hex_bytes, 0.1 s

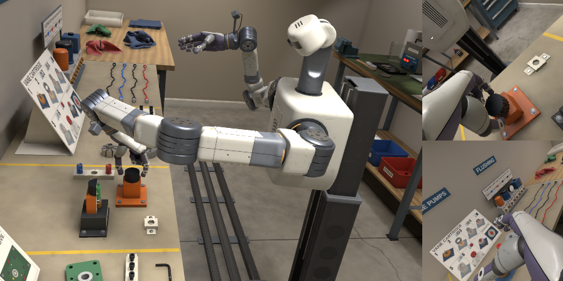R -43 357 1520, -80 35 -48, -53 -5 85, 96, tips 15 -12 123, 21 106 124, 4 106 125, -13 107 122, -28 104 102. L -164 634 1044, 0 100 0, -100 0 0, 33, tips 15 -14 124, 15 -79 126, 7 -44 72, -10 -40 62, -22 -40 57. Base. Camera 724, 5 44 90, 99 -11 0

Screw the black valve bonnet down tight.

8008008008008008000008008008008008008008008008008008008008008008008008008007FC80159BA8080080080080080080080080080080080080080380680E800800800
